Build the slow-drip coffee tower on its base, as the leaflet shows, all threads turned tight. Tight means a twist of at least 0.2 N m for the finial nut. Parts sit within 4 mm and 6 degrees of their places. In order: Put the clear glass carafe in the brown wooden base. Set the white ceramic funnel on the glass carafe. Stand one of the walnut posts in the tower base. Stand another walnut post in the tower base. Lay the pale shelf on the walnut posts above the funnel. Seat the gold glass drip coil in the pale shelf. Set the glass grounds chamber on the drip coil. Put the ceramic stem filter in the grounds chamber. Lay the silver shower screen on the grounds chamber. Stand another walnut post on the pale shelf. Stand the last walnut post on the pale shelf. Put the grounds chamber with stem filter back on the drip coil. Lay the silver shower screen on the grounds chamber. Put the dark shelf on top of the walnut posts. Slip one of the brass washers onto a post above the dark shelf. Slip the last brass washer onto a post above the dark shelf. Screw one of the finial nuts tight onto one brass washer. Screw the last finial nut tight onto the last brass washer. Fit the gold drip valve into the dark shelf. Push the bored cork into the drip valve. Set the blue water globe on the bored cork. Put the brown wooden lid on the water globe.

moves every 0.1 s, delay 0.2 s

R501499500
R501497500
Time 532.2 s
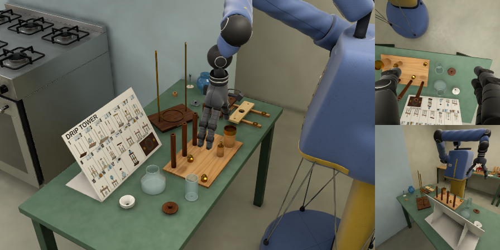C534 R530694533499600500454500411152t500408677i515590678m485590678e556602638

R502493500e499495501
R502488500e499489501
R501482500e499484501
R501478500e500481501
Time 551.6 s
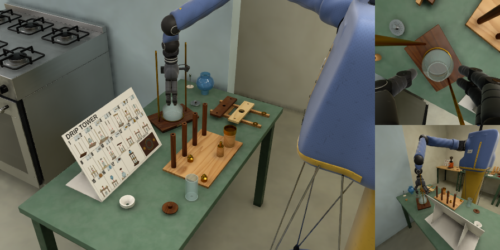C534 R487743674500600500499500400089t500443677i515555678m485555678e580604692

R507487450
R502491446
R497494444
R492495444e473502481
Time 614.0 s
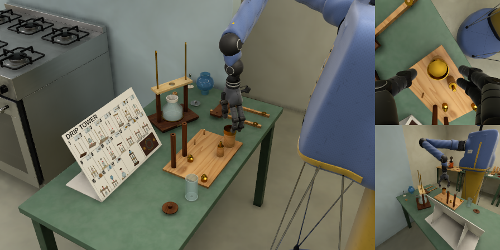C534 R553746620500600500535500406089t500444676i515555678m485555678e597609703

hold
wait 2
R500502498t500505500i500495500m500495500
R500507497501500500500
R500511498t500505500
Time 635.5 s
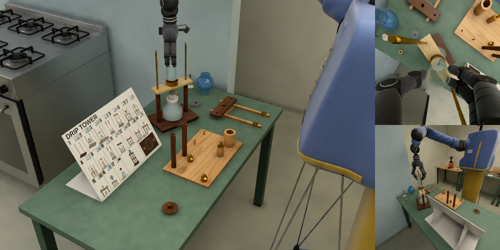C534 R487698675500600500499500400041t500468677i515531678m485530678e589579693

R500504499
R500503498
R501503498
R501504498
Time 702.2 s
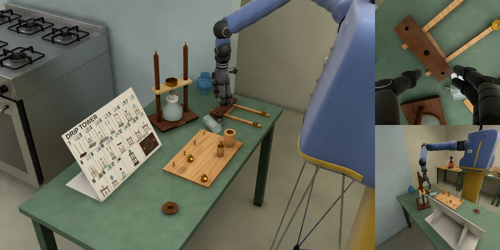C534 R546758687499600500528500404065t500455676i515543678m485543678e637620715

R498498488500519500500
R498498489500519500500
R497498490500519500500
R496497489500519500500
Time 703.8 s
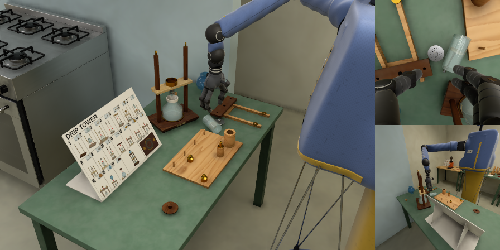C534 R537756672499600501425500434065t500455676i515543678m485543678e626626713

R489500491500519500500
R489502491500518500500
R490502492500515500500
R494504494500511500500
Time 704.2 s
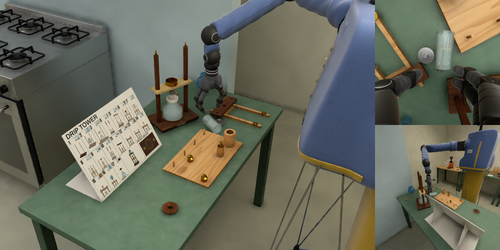C534 R532757668500600501409500458065t500455676i515543678m485543678e621627712

R497502496500506500500
hold
hold
hold
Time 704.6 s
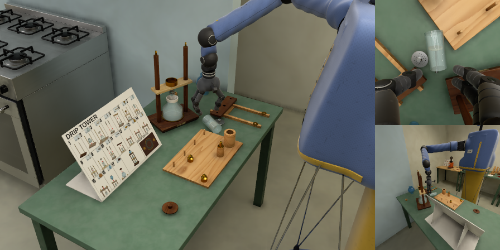C534 R530759667500600500404500471065t500455676i515543678m485543678e618629711

R500499499
hold
R499499499
hold
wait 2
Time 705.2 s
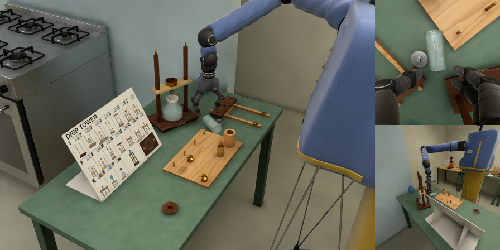C534 R529759667500600500404500471065t500455676i515543678m485543678e617629710

R501505499500501500500
R501511500
R501515500
R501516499500501501500
R501515499e497508498
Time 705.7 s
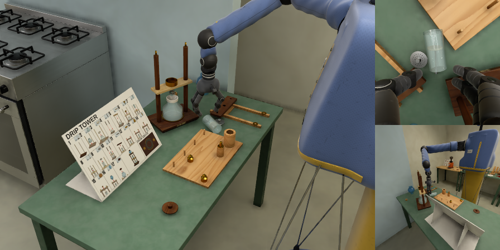C534 R530762667500600500404500472065t500455676i515543678m485543678e617631710

R501513499
hold
R501502499
R500498499
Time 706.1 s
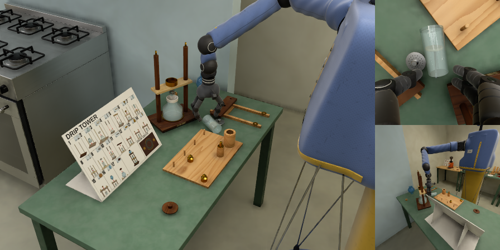C534 R530768667500600500404500472065t500455676i515543678m485543678e616634710

hold
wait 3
R501498498
hold
hold
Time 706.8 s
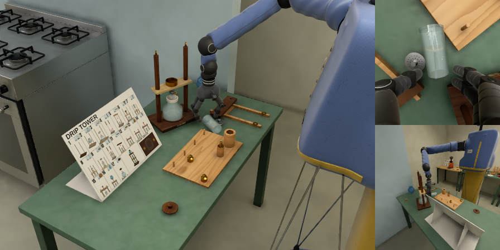C534 R530769667499600500404499472065t500455676i515543678m485543678e616634710

hold
R500500499
R500502499
R501503499
R501503499
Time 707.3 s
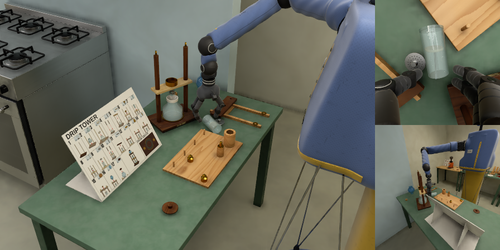C534 R530769667499600500404499472065t500455676i515543678m485543678e616635710

R500503499
R500503499
R500502499
hold
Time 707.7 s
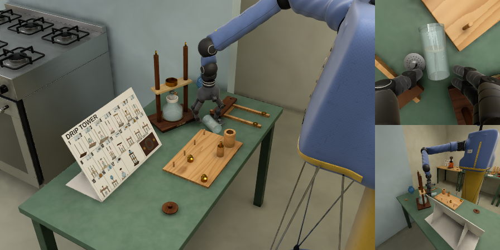C534 R530771667499600500404499472065t500455676i515543678m485543678e616636709

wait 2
Rt500502501i500497501
Rt500503501i500495499
Rt500504501i500495499
Rt500504500i500495499
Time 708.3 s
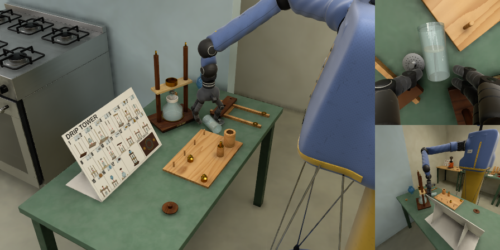C534 R530772667499600500404499472064t500456677i515542679m485543678e616636709

Rt500505500i500496500
Rt500505500i500496500
Rt500505500i500496500
Rt500505500i500496500
Rt500505500i500496500
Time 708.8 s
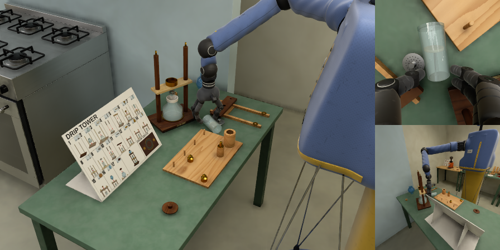C534 R530772667499600500404499472055t500462677i515536678m485543678e616636709

Rt500504500i500496500
Rt500504500i500495499
hold
Rt500503500
R500495498
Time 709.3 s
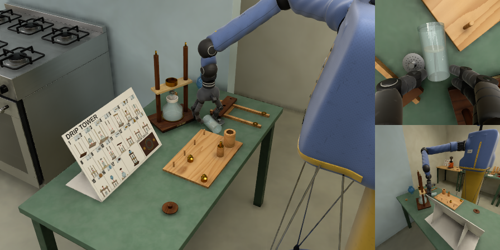C534 R530772667499600500404499472049t500467678i515533678m485543678e616636709

R499490498
R499488498
R499487498i500496499
R499487498
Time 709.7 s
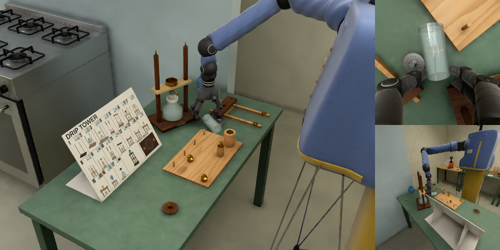C534 R529770667499600500404499472050t500466678i515533678m485543678e616636709

R499486499
R500486499
R500486499
R500486499e498492500
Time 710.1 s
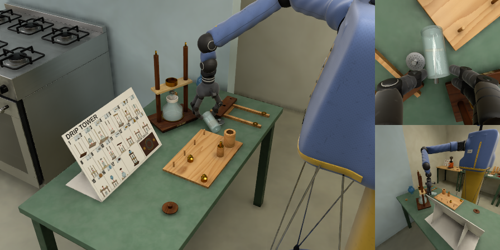C534 R529765667499600500404499472049t500466678i515533678m485543678e616633710

R500485499
R499484498
R500485499500500499500
R500485499
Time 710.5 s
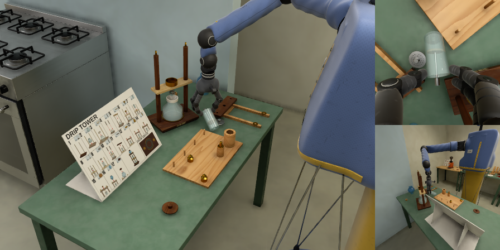C534 R529759666499600500404499472049t500467678i515533678m485543678e617630710

R500485499
R500485499
R500485498
R500486498
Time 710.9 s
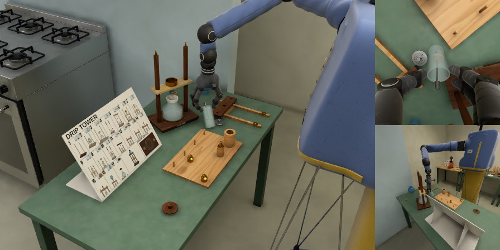C534 R529754667500600500404500472049t500467678i515533678m485543678e618627711

R500487499
R500491499
hold
hold
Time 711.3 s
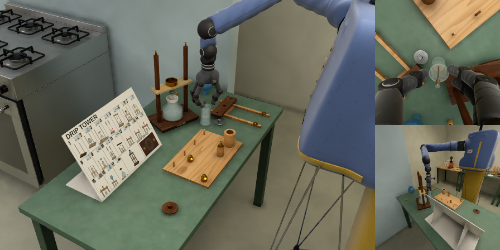C534 R529749666500600500404500472045t500469678i515530677m485543678e618625711

hold
R500498499500492500500t500492499i500508501m500494500
R500498499500484500500t500483499i500517501m500503500
R499499500500480500500t500481499i500519501m500507500
R499499500500480500500
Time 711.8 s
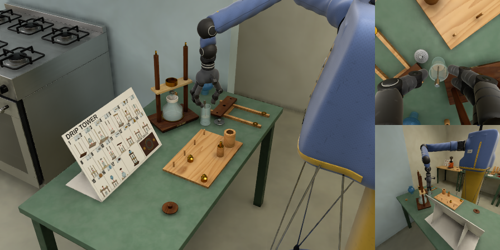C534 R529748666500600500406500465049t500466677i515533678m485542678e618624711

R499499500500480500500m500505500
R499499500500480500500e499496500
R499499500500480500500
R499498499500481500500
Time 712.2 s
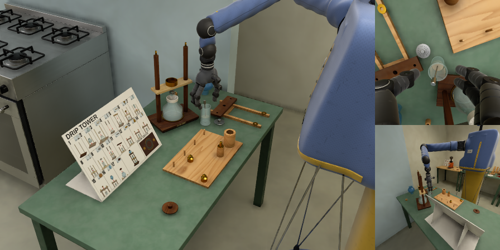C534 R528749667500600500421500439077t500450677i515549678m485549678e618624711

R500498499500481500500
R500499500500480500500
R500499500500480500500e497497499
R500499499500480500500
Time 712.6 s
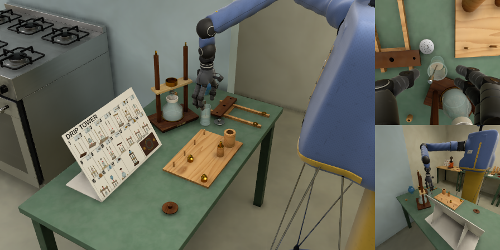C534 R528749667500600500442500418077t500449677i515549678m485549678e617622711

R500498498500481501500
R501500498500481500500
R501499499500480500500
R501501499500480500500e497497500
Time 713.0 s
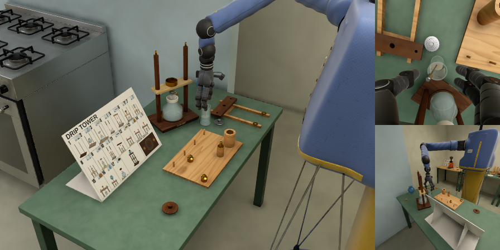C534 R527749667500600500468500405077t500449677i515549678m485549678e616621710

R501502499500481500500
R500501499500481500500
R500501499500480501500
R500502498500481501500
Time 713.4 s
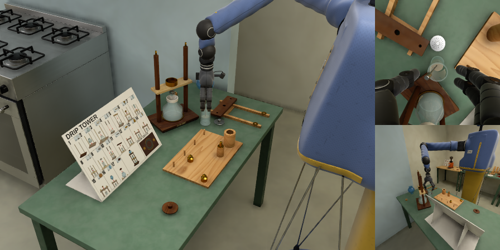C534 R528750667500600500497500400077t500449677i515549678m485549678e615620710

R501500497501489500500
R501499495
R501498494500500500500
R501498493
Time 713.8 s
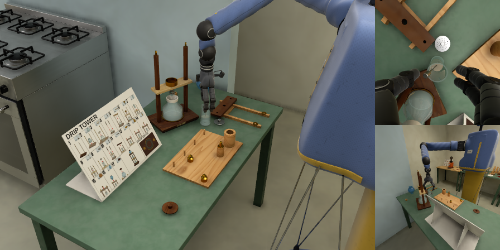C534 R528751667500600500519500402077t500449677i515549678m485549678e615619710

R502498493500500500500
R502499493
R501499493
R501499493
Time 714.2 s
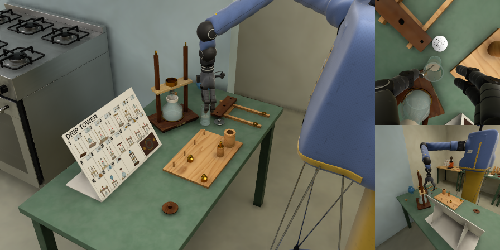C534 R528751665500600500519500402077t500449677i515549678m485549678e614619710

R501498495
hold
hold
hold
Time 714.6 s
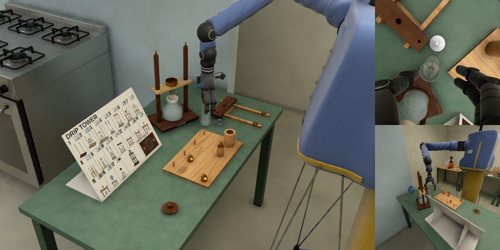C534 R528751663500600500519500402077t500449677i515549678m485549678e613620710

R499499504
R498501509e501499501
R498504511
R498506509
R499508505
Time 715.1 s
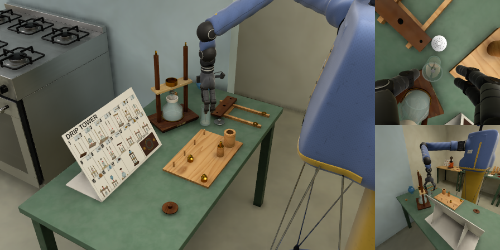C534 R528751665500600500519500402077t500449677i515549678m485549678e614619710

R500509501
R500509500
R500507499
hold
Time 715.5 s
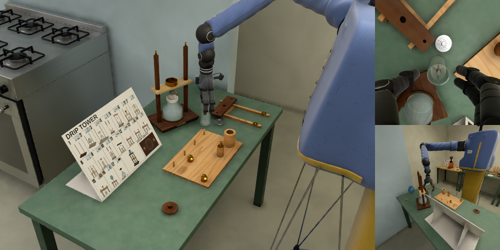C534 R527755668500600500519500402077t500449677i515549678m485549678e613621710

R501499499
hold
hold
Rt500504500i500496500m500496500
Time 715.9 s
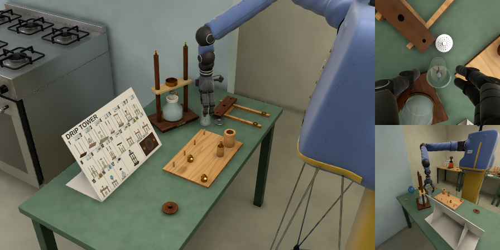C534 R527757668500600500519500402077t500449677i515549678m485549678e613622710

Rt500505500i500495500m500495500
Rt500505500
Rt500505500i500495500m500495500
Rt500505500i500495500m500495500
Rt500505500i500495500m500495500
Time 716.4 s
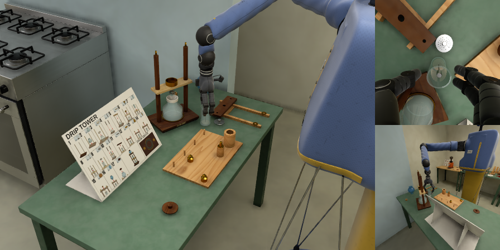C534 R527757668500600500519500402069t500454677i515545678m485545678e613622710

Rt500505500i500495500m500495500
Rt500505500i500495500m500495500
Rt500505500i500495500m500495500
Rt500505500i500495500m500494500
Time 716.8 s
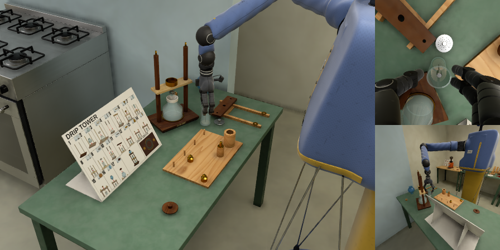C534 R527757668500600500519500402057t500459677i515539678m485539678e613622710

Rt500505500i500494500m500494500
Rt500505500i500494500m500494500
Rt500505500i500494500m500494500
Rt500501500i500499500m500499500
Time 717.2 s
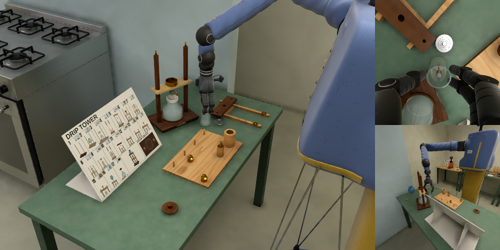C534 R527757668500600500519500402045t500465677i515534678m485533678e613622710

Rt500504499i500497499m500497499
Rt500508497i500494498m500494498
Rt500511497i500492498m500492498
hold
Ri500492498m500492498
hold
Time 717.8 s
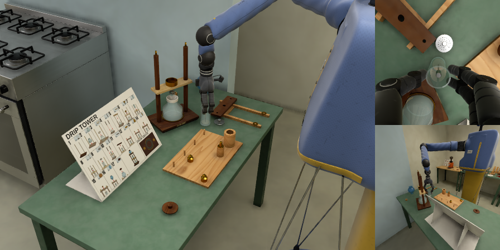C534 R527757668500600500519500402041t500468676i515532678m485531678e613622710

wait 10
R501488499
R500476498
R495462495e501481501
R490453490500501500500e495476498
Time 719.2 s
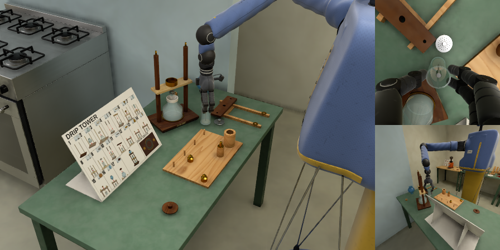C534 R527755668500600500519500402041t500468676i515531678m485531678e614622710

R482450485500502500500
R478454481500502499500
R474456479500502499500e474478489
R472457479500503499500e471465486
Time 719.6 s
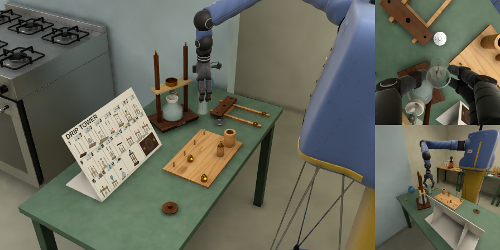C534 R522736663499600500517500401041t500468676i515531678m485531678e612612709

R471456482500504499500e471455483
R470454486500504500500e473455481
R470455493500505500500e478466483
R470456501500505500500e482467483
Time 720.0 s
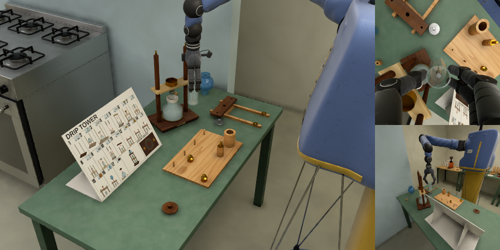C534 R510718656500600500512500401041t500468676i515531678m485531678e601598703

R470459514500505500500e485466483
R471463524500505500500e488474486
R473473533500505500500e492488492
R476484537500504500500e491497494
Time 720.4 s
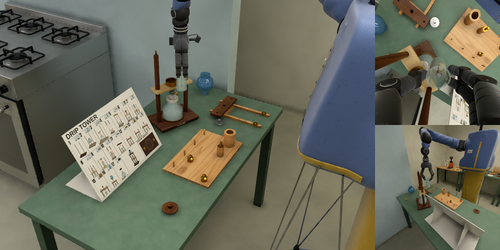C534 R497701659500600500505500400041t500468676i515531678m485531678e593582696

R483496531
R490504521501502500500
R496505510
R499501501501500501500
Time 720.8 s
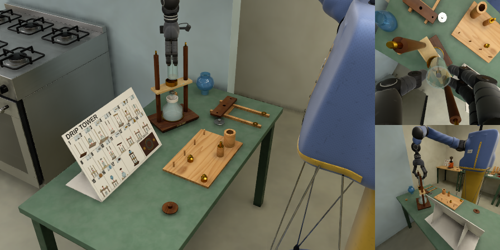C534 R488696673501600499500499400041t500468676i515531678m485531678e590578693

R501498498
hold
hold
hold
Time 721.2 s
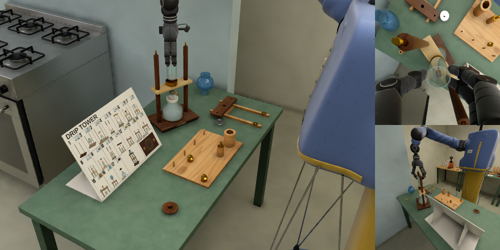C534 R487697675500600500500500400041t500468676i515531678m485531678e590579693

R500499498
R499501498
R499503498
R500504498
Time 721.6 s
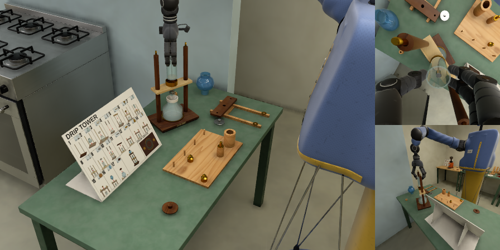C534 R487698675500600500500500400041t500468676i515531678m485531678e590579693

R500503498
R500503498
R500504499
R501504499
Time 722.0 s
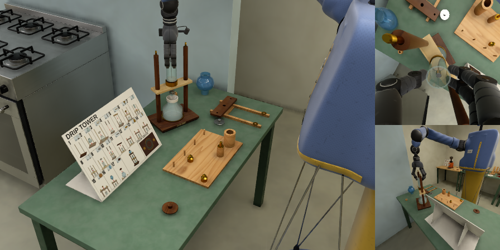C534 R486700675500600500500500400041t500468676i515531678m485531678e589581693

R501504499
R501504498
R501504498
R500503498
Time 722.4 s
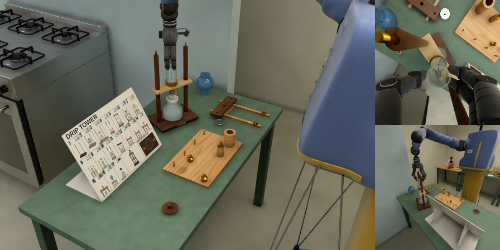C534 R486702675500600500500500400041t500468676i515531678m485531678e588582693

R500503499
R501503499
R501498499
hold
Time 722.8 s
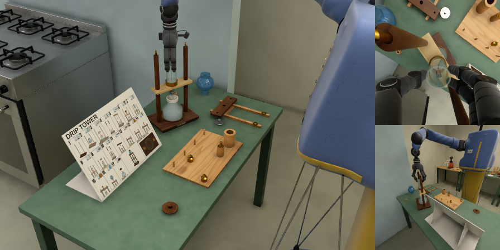C534 R486705675500600500499500400041t500468676i515531678m485531678e588584693

hold
R500498498
hold
hold
Ri500492498m500492498
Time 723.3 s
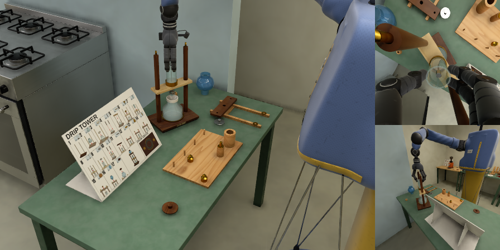C534 R486704675500600500499500400041t500468676i515531678m485531678e588584693

Rt500504500i500497500m500497500
Rt500484506i500515505m500515505
Rt500461506i500532505m500532505
Rt500449501i500541503m500546502
Rt500458496i500543497m500544497
Ri500531495m500531495
Rt500489496i500519495m500517495
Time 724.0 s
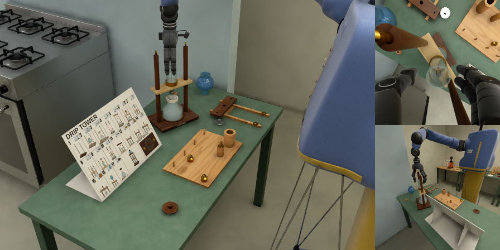C534 R486704675500600500500500400102t500434683i515559684m485559684e588584693

Rt500494498
Rt500497499i500502499m500501499
R501491498t500508499i500491499m500491499
R501480498t500511500i500489500m500488500
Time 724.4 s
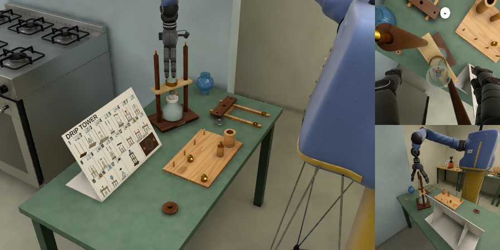C534 R486704675500600500500500400152t500410677i515589679m485590678e588584693

R503469495500499500500t500510499i500489499m500489499
R506464489500497499500t500509499i500489499m500489499
R514466477501494499500t500507500i500489500m500488500e507481497
R522473464501491500500t500507500i500488500m500487500e509471494
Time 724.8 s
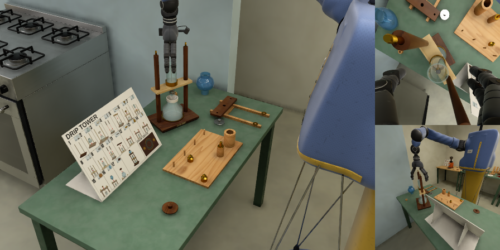C534 R487697674500600499500499400137t500419677i515579678m485578678e590580693

R529485456500489500500t500506500i500487500m500487500e511472495
R531497454499488499500t500507500i500488500m500487500e509486499
R532512457499488499500t500507500i500488500m500487500e506502504
R532524461499487499500t500508499i500488500m500487500e503510506
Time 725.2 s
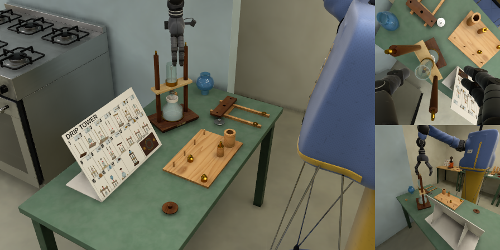C534 R495687661500600501512501401114t500428677i515565678m485564678e595568692

R531534468499486499500t500509499i500488498m500488496e502521510
R530541475499485499500t500510500i500488493m500488491e501530512
R529545484499485500500t500510501i500488488m500493493e503531512
R528547491499485500500t500510500i500494492m500495492
